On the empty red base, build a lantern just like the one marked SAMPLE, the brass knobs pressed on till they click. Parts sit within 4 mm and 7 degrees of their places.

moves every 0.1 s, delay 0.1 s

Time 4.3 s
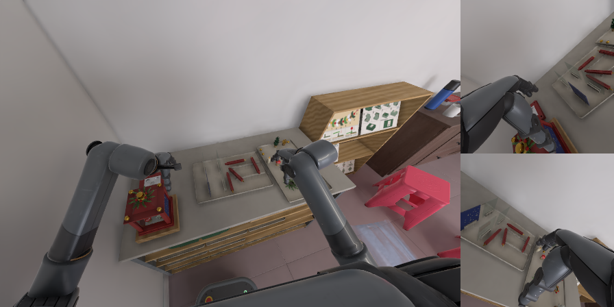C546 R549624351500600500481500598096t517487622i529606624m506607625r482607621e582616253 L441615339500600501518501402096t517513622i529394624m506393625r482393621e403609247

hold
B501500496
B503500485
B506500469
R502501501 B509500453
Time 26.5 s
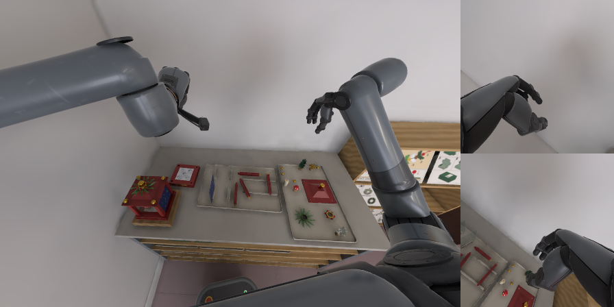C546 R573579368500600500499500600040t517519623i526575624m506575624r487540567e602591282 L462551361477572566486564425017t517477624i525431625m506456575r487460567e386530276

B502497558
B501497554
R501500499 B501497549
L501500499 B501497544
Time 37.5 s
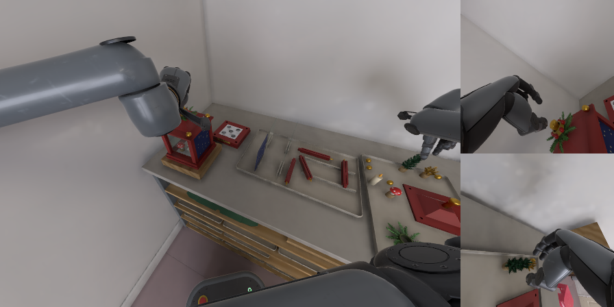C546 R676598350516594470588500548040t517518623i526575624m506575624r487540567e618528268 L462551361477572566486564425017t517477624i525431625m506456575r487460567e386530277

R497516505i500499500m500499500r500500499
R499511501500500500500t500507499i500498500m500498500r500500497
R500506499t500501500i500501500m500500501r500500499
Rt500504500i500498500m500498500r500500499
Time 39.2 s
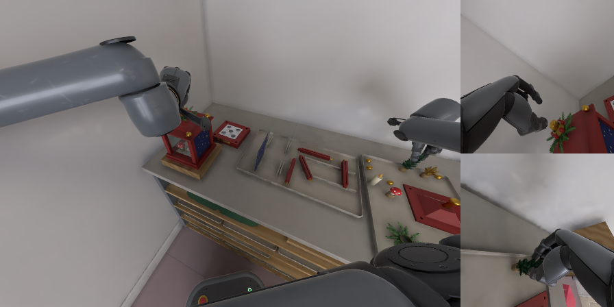C546 R675605352516594470588500548014t517530623i525562624m506560625r487540567e618533271 L462551361477572566486564425017t517477624i525431625m506456575r487460567e386530277

Ri500496500m500501500
Rt500501500i500501500m500499500
Rt501507499i500500499m500496500r500500499
Rm500496499r500500497
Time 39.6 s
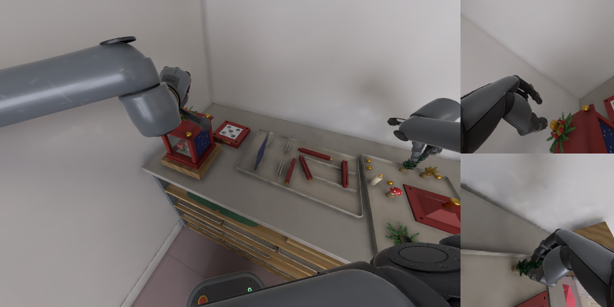C546 R675605352516594470588500548014t517529624i525560625m506559625r487540566e618533271 L462551361477572566486564425017t517477624i525431625m506456575r487460567e386530277

Rt501505499i500498500
Rr500500497
Rt500504499i500498500r500501498
Rr500501498
Rr500501498
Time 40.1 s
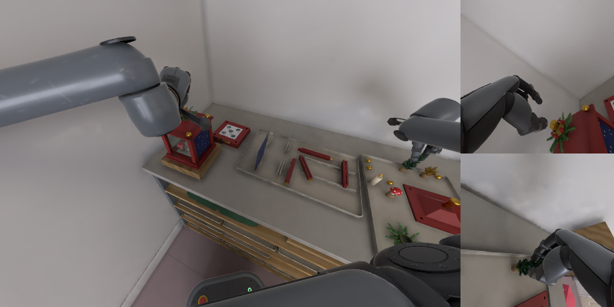C546 R675605352516594470588500548012t517531624i525560625m506559625r487541562e618533271 L462551361477572566486564425017t517477624i525431625m506456575r487460567e386530277

R499499500
R496492501t500505498m500496498r500500498
R492486503
R482489507i500498499
R473496510
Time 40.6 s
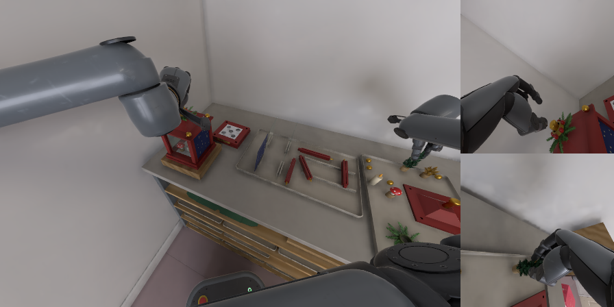C546 R673602353516594470588500548012t517531623i525560625m506558625r487541560e618532270 L462551361477572566486564425017t517477624i525431625m506456575r487460567e386530277

R476505509t500506499
R485510506r500501499
R494511502
R498508500
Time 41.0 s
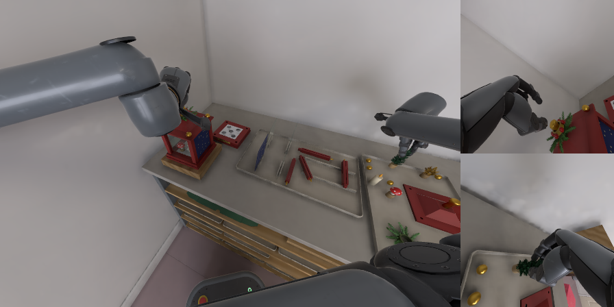C546 R664603356517594470588500548012t517531623i525560624m506558625r487541560e618533271 L462551361477572566486564425017t517477624i525431625m506456575r487460567e386530277

R500504500
R500501500
Rt501507499r500500499
hold
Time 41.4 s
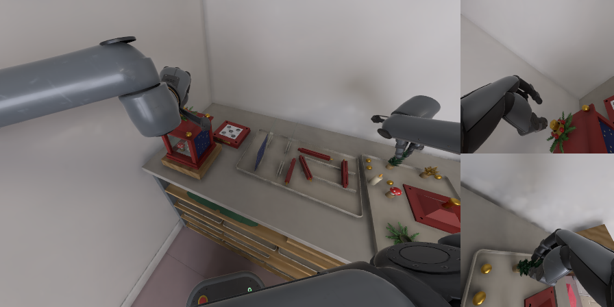C546 R664605357516594470588500548012t517531623i525560624m506558625r487542559e618534272 L462551361477572566486565425017t517477624i525431625m506456575r487460567e386530277

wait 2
Rt500505499m500497499
Rt500501500i500499500m500499500
R500500500t500499500i500501500m500501500
Rt500499500m500501500
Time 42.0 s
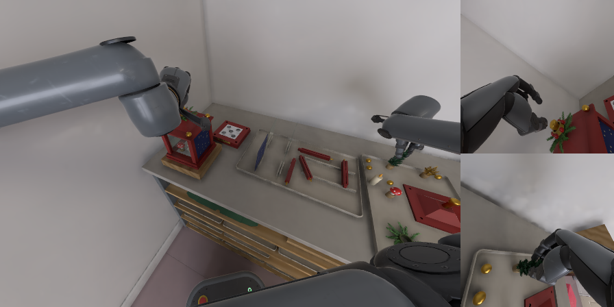C546 R663605357516594470588500548012t517531624i525560624m506559625r487542558e618534272 L462551361477572566486564425017t517477624i525431625m506456575r487460567e386530277

Rt500498500i500502500m500502500
Rt500498500i500503500m500503500
Rt500494499i501506500m500508499r500500501
Ri501506500m500508499r500499505
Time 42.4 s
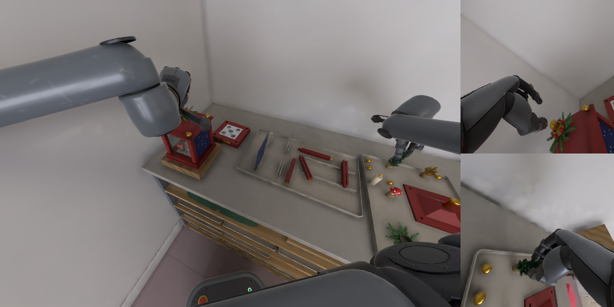C546 R663605356516594470588500548016t517529624i525562624m506561625r487542558e618534272 L462551361477572566486564425017t517477624i525431625m506456575r487460567e386530277

Rt500497500m500506500r500498506
Ri500503500r500499506
Rr500499504
hold
